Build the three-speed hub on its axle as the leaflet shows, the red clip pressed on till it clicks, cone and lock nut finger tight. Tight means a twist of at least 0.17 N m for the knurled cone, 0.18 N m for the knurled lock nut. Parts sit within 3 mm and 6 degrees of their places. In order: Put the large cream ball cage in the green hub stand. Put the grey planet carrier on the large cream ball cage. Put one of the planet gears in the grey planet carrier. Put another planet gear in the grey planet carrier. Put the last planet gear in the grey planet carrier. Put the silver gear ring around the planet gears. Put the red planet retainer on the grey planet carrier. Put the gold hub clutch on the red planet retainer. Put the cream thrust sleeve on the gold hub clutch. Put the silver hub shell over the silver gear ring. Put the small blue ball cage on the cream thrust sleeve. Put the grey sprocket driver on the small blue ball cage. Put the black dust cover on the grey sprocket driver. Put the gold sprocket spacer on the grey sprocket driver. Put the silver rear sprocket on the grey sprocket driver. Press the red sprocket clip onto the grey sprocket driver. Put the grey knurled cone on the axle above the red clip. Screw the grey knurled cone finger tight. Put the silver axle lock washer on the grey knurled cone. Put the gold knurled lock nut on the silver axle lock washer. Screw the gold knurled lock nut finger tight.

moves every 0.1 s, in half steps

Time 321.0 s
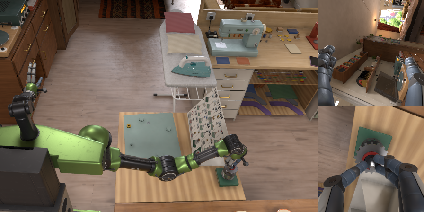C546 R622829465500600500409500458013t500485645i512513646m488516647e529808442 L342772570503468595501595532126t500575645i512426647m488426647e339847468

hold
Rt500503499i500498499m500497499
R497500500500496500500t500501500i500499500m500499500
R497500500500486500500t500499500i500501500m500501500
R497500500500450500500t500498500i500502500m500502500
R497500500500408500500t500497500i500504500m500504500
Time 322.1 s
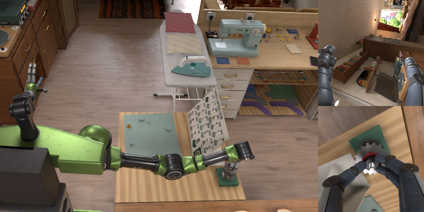C546 R622829465500600498480498402016t500483646i512515646m488516646e536795438 L342772570503468595501595532126t500575645i512426647m488426647e339847468

R498494497503524498500m500493498
R498494497502598499500t500509497i500495499m500494498
R498494497500636500500t500506498i500496499m500495499
R498494497502652499500t500507497
R499494498502648499500t500506498i500497499m500496499
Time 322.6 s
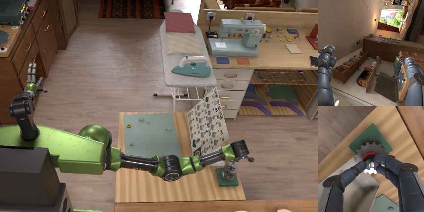C546 R622829465499600499440499420015t500483645i512514646m488516647e532803439 L342772571503468595501595532126t500575645i512426647m488426647e339847468

R499494498502610496500t500503499i500499499m500499499
R499494498502554496500t500499500i500501500m500501500
R497494500500482497500t500498500i500502500m500502500
R497496500499420498500t500497500i500504500m500503500
R497498500500378500500t500496500i500505500m500505500
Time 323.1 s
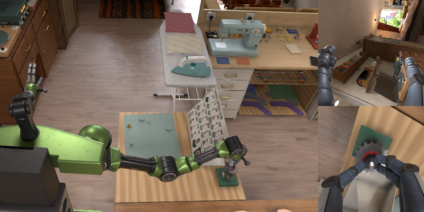C546 R622829465500600500419500441019t500481646i512516646m488518647e530807441 L342772570503468595501595532126t500575645i512426647m488426647e339847468

R499498498500358500500t500505500i500496500m500495500
R499496498502350499500t500505500i500496500m500495500
R497494500504362499500t500501500
R497494500504436499500t500502499i500499500m500499500
R497496500504524499500t500506498i500498499m500497499
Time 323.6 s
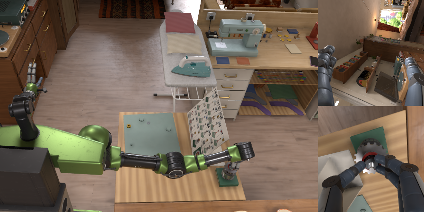C546 R622829465500600499492499400017t500481646i512515646m488516647e537792438 L342772570503468595501595532126t500575645i512426647m488426647e339847468

R499498498502598499500t500509497i500495498m500494498
R499498498500636500500
R499498498502650499500
R499498498502648499500t500504499i500499500m500497499
R499498498502608496500t500501500m500499500
